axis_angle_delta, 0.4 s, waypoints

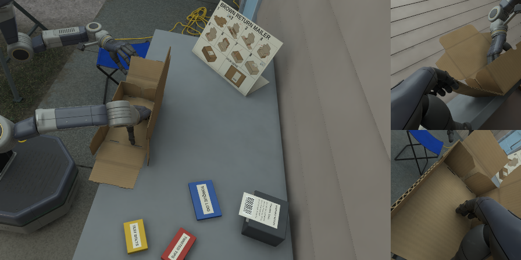R 632 -44 835, 15 1 -99, 4 100 2, 96, tips 15 -12 122, 21 102 125, 4 106 125, -12 107 122, -28 104 103. L 526 223 872, 66 -47 -59, -48 35 -81, 64, tips 15 -7 124, 21 -85 125, 4 -88 125, -13 -87 122, -28 -89 109. Base. Camera 793 -675 1663, 4 63 -77, 98 12 15

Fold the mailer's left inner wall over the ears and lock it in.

right position: -0.2 0.0 -1.4; rotation: -0.70 0.65 0.31 1.3; gripper: 8.6; thumb: -0.1 0.5 0.1; index: 0.0 -0.6 0.1; middle: 0.2 -0.2 0.1; little: 0.0 0.1 0.0
left position: 0.8 -0.8 1.6; rotation: 0.08 0.09 -0.99 17.5; gripper: 6.5; thumb: 0.0 0.1 0.0; index: -0.1 -0.2 -0.1; middle: 0.1 0.0 0.0; ring: 0.0 0.0 0.0; little: 0.0 0.0 0.0
base: 0.0 0.0 0.0
